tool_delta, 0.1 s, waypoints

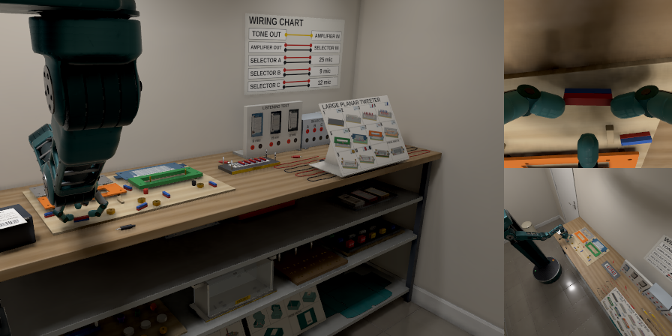R -474 473 1073, -17 94 29, -98 -17 -4, 38, tips 0 -31 137, 26 15 137, -18 10 132. Base. Camera 503, 1 29 96, 100 -2 0

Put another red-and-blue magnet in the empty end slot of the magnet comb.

R482503453495508473486t500508497i491495495m500501500 B500500500
